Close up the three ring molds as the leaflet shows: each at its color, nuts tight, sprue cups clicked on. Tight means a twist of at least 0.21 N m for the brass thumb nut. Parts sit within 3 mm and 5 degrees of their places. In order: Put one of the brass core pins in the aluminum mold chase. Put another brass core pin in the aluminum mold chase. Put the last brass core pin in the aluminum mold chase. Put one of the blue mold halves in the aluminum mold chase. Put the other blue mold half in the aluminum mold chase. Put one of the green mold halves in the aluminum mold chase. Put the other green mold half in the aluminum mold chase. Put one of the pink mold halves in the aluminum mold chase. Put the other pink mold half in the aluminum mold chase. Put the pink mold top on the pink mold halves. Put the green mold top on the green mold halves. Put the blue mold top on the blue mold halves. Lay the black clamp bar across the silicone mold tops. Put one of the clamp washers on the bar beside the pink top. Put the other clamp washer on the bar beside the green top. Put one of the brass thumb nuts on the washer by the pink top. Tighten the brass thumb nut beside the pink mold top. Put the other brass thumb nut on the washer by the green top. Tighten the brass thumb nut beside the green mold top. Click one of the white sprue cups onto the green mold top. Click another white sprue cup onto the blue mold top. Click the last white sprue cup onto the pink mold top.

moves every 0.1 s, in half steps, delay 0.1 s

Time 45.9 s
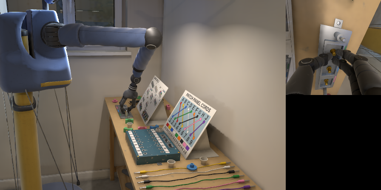C517 R468676733472595511409477466003t500486677i515516679m485507676e506534635

Rt500495500i500501499m500507501
Rt500494501m500506502
R498498500
R496496500t500494502i500498500
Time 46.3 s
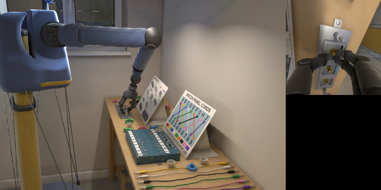C517 R468676733472595511409477466010t500484675i515518678m485514677e506534635

R496490500t500494502m500502500
R498478500i500499500
R498468496t500486501i500509500m500510500
R498460486t500482500i500517500m500518500e495472476
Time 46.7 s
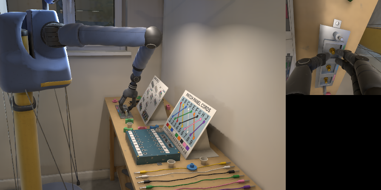C517 R468673733472595511409477466016t500479677i515517678m485517678e506533634

R501456474500498498500t500480499i500523499m500523500
R505456462498496498500i500517500
R511462448498494496500t500494500m500510500
R520470435496490494500i500504500
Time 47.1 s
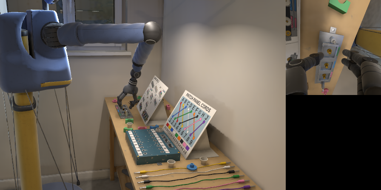C517 R469665728473596510409478465055t500459677i515537678m485537678e505526627

R530476423496488492500e478500423
R538484413496486490500e474506413
R541490405496484490500e470500415
R541492403496484490500e466504415
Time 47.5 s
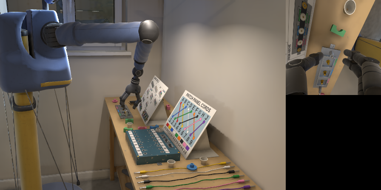C517 R477660708479598506412483456061t500458677i515541678m485540678e500524611

R541496405496486490500e461518409
R545496407498486488500e458512415
R547500407498486488500
R549500409496484488500
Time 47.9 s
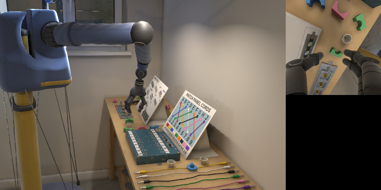C517 R487660687486599503416489447061t500458677i515541678m485540678e491525592

R556502412496484488500
R558506416498486490500e452528427
R560508428500488490500
R558512442498488490500
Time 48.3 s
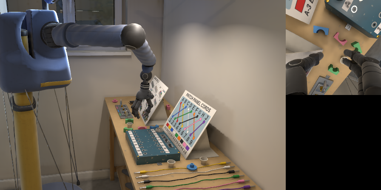C517 R499661668493600501421495438061t500458677i515541678m485541678e481528576

R561512466498490490500
R562516484498490492500
R558518496500492494500
R548518499500496494500
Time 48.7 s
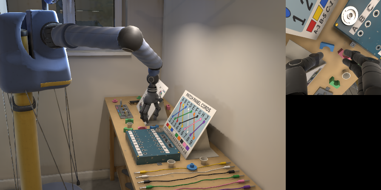C517 R512664661498600500426498433061t500458677i515541678m485541678e478530572

R534516499
R520514499
R508512500e506500508
R500510502
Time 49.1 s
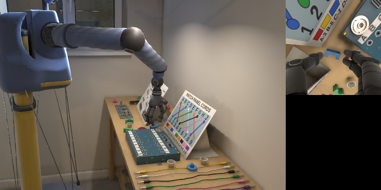C517 R520669660500600500427500432061t500458677i515541678m485541678e480532574

R498504504
hold
hold
hold
hold
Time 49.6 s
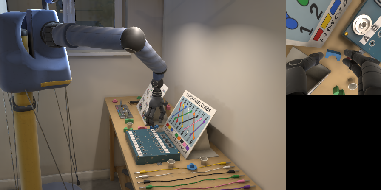C517 R521670661500600500427500432061t500458677i515541678m485541678e481532575

R496504500
R496512498
R498518498
R498520500
R498518500
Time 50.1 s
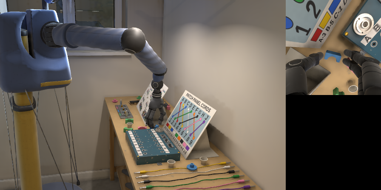C517 R520672660500600500427500432061t500458677i515541678m485541678e481533576

R496512500e500516500
R496504500e498514498
Re498508498
R498496502
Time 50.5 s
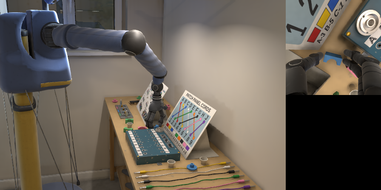C517 R520677660500600500427500432061t500458677i515541678m485541678e481535576

Rt500505500i500496500m500496500
Ri500495500m500495500
Rt500506500
Rt500505500i500495500m500495500
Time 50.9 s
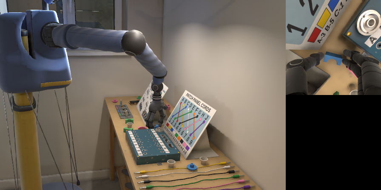C517 R521677660500600500427500432055t500461677i515538678m485538678e481535576

Rt500502499i500499500m500499500
Rt500505498i500497499m500496499
Rt500509498i500495499m500493499
Rt500510498i500494499m500492499
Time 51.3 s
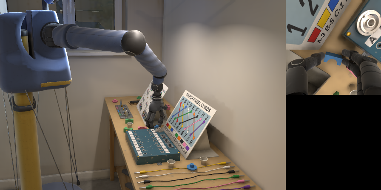C517 R521677660500600500427500432051t500463677i515535678m485537678e481535576

Rt500510498i500495499m500490498
Ri500496499m500488498
Rt500509498
Ri500498500
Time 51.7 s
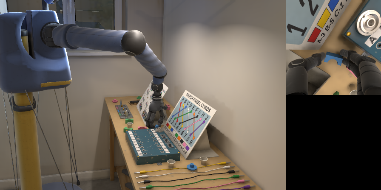C517 R521677660500600500427500432045t500466676i515528676m485538678e481535576

hold
R496496500
R496486500
R496474500
R492462500
R486456502t500507499i500501500m500489498
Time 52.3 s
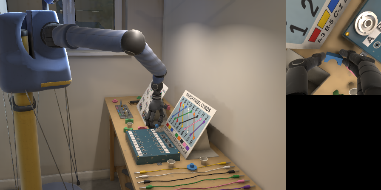C517 R520674660500600500427500432044t500466676i515527677m485538678e481535575

R470456501500496500500
R456458501500492500500
R452464505498490502500
R454472515498486502500t500506498i500501500m500490498
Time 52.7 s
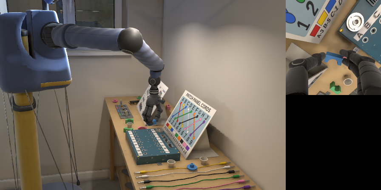C517 R515666660501600500429501430045t500466677i515528677m485538678e477532570

R455478535500480502500m500491498
R454480555500476500500e523492531
R452482573498470500500t500507499m500489498e539486553
R452486587498466502500t500508499i500499500m500487498e548490567
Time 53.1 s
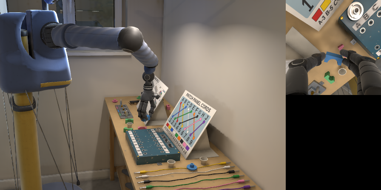C517 R505661667500600500439500421045t500466676i515529677m485538678e479531573

R453492595500464502500t500509498m500487497e550494577
R457494595500464500500i500498500e550494587
R459494597500462500500t500508498i500499500m500489498
R459496599500462502500t500507498
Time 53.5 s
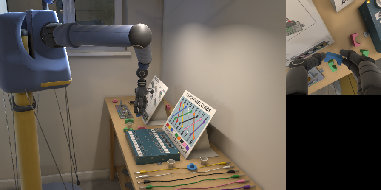C517 R496659686500600499462499408045t500466677i515528677m485538678e491528590

R461498599500464502500t500506499i500501500m500490498
R461498599500464500500e539500603
R463498599500464500500i500502500e535494607
R463498599500464500500t500506499
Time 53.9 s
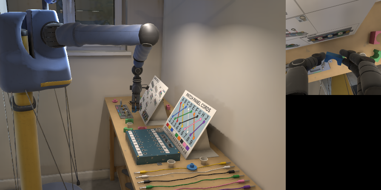C517 R488659708500600498489498401045t500466677i515528677m485538678e501528614

R461500599500464500500
R459504597500464500500m500489498
R461504595500464500500t500507498i500499500e515502604
R461508591500466500500m500488498
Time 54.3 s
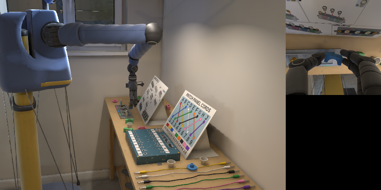C517 R480660730501600498517497401046t500465677i515529677m485538678e507528639

R460512583502470500500
R462516571502478500500
R470516555502486500500
R475514541
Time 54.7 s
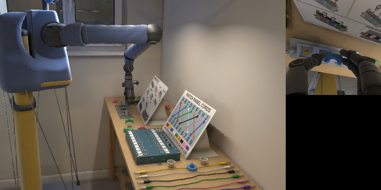C517 R473663745501600498536497407045t500465677i515528677m485538678e508530660

R485514524500498498500
R490514514
R494512506
R496508502502500500500e500504498
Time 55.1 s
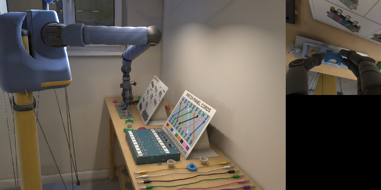C517 R469667753502600497541497409045t500465677i515528677m485537678e508533669

hold
hold
hold
hold
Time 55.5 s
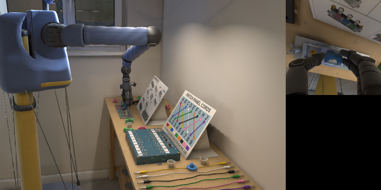C517 R469668754502600498541498409045t500465677i515528677m485537678e508533669

hold
R498502500
R496506500
R496506500
R496506500
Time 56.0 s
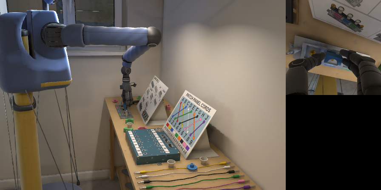C517 R469669754502600498541498409045t500465677i515528677m485537678e508534669

R498504500
R498502500
R498502500
R496502500
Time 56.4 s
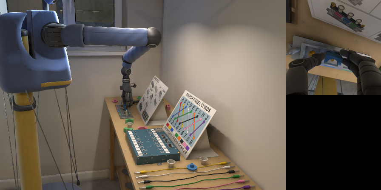C517 R469671753502600498541498409045t500465677i515528677m485537678e508535669

R496504502
R496504502
R498506500
R498506500
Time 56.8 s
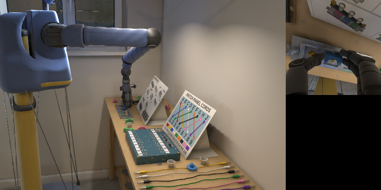C517 R469672753502600498541498409045t500465677i515528677m485537678e508536669

R498506502
R498506502
hold
hold
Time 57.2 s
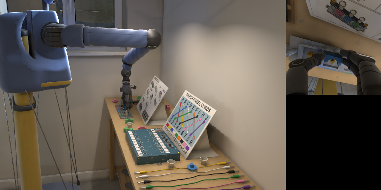C517 R469674754502600498541498409045t500466676i515528677m485538678e508538670

Rt500508499i500499500m500488497
hold
hold
hold
hold
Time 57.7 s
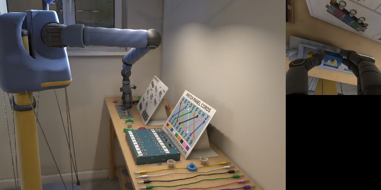C517 R469674753502600499541498409045t500466677i515527677m485538678e508538669

hold
Rt500505499m500492499
Rt500501500m500499500
R498498498t500499500i500501500m500501500
Rt500497500i500503500m500502500
Rt500496500i500505500m500503500
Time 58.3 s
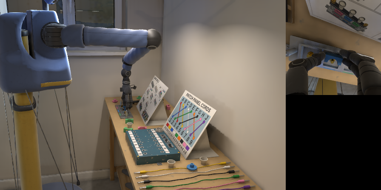C517 R469674753502600499541498409047t500464677i515528677m485539678e508538669

R498496500m500503500
R498486500t500497500m500501500
R498474500t500495500i500505501m500501500
R506462498i500507501m500500499
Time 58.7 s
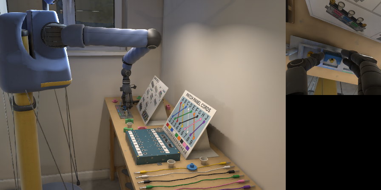C517 R469672753502600498541498409054t500461677i515532677m485541678e508537669

R516452496t500497500i500507501
R532442489i500505501
R548432487i500503500
R558424484502502500500i500502500
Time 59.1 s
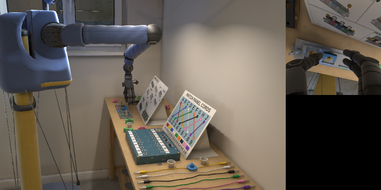C517 R475662751502600499541498409061t500457677i515539678m485541678e508530664

R562420482504502498500m500500501e494444440
R563416478506502496500
R561416480508500494500
R561418480508500494500
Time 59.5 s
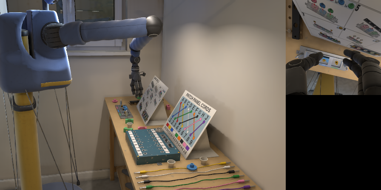C517 R489645747504600503540501408062t500457677i515540678m485541678e507518650

R564416482510502494500
R563418480510502494500
R563418480510502494500e480464431
R563420480508502494500
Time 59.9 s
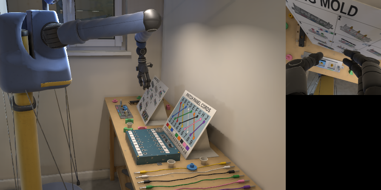C517 R501629743508599509540505408061t500457677i515540678m485541678e504510634

R567420480
R567424480502500498500
R573430480502502498500
R579438478
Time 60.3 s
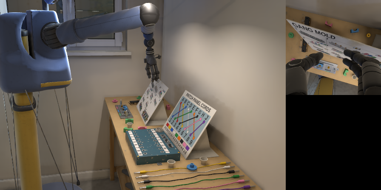C517 R518611738511598514539509408061t500457677i515540678m485541678e500502623

R581452476502502498500e489484478
R575474478
R567498480
R561532478500500496500
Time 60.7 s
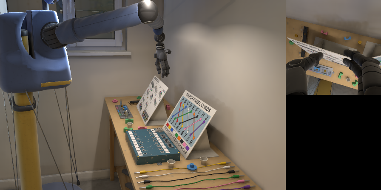C517 R534603733511598515538510408061t500457677i515540678m485541678e497499618

R559556476
R551576477500502498500
R541588479
R531594481498502500500e512548510
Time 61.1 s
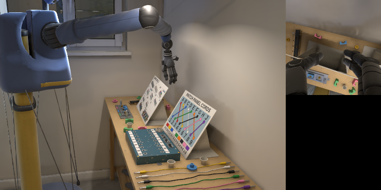C517 R547614728512598515538509408061t500457677i515540678m485541678e499506617

R527598481494502500500e515544524
R524600485490502502500e517546534
R520598485490502502500e517548538
R518600486492500502500e517554540
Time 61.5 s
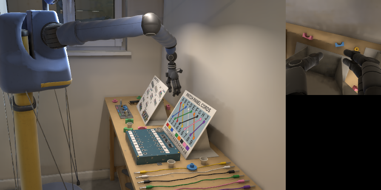C517 R555638723510599510536505407061t500457677i515540678m485541678e502515622

R518598484494500502500e513552530
R514588486
R512576488498502498500
R510556490
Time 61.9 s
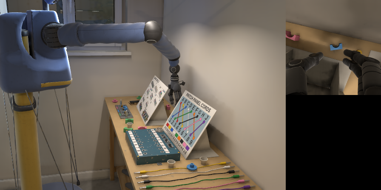C517 R560659720507600506536503407061t500457677i515540678m485541678e505525629

R506546494
R502532498502500498500
R498522500
R498512500
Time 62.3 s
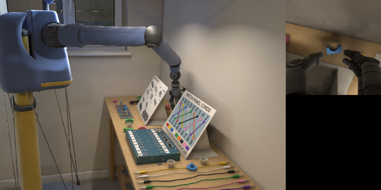C517 R561668719508600505536502407061t500457677i515540678m485541678e506531631

R498506500
R496502500
hold
hold
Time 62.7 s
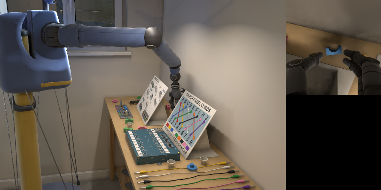C517 R561671718508599506536502407061t500457677i515540678m485541678e506533630

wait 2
R498504500
R498512500
R498518498
R498520498
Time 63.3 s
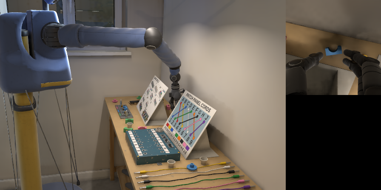C517 R561672718508599506536502407061t500457677i515540678m485541678e506534631

R498516500
R498510500
R498504500
hold
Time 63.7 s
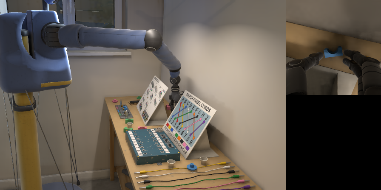C517 R562676718508599506536502407061t500457677i515540678m485541678e506536631

hold
Rt500505500i500496501m500495500
hold
Rt500506499i500495500m500494499
Rt500506500i500494500m500494500
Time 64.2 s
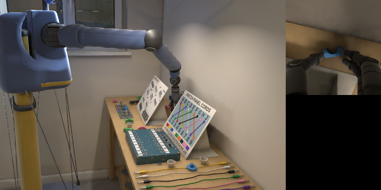C517 R562677718508599506536502407056t500460677i515538678m485538679e506536631

Rt500504499i500497499m500497499
Rt500507498i500494498m500496499
Rt500510498i500492498m500495499
Rt500509498i500491498
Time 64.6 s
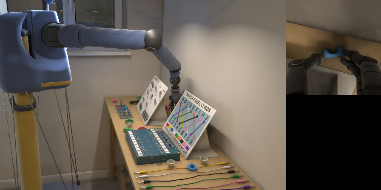C517 R562677718508599506536502407049t500464677i515537678m485533678e506536631

Rt500509498i500489498m500495499
Ri500487498m500496499
Rt500509498
hold
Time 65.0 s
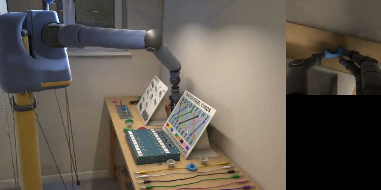C517 R562677718508599506536502407045t500465676i515537678m485527676e506536631

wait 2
R496486502
R496472502
R496452502
R494438504
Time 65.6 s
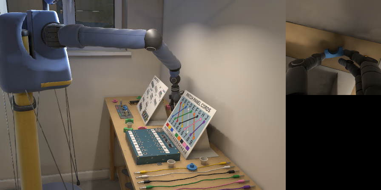C517 R561674718509599506536502407044t500466676i515538678m485527676e506535631

R488420508
R482410513498502500500e498454498
R480398515500504498500t500507498e496450494
R480396517502506498500e492450484
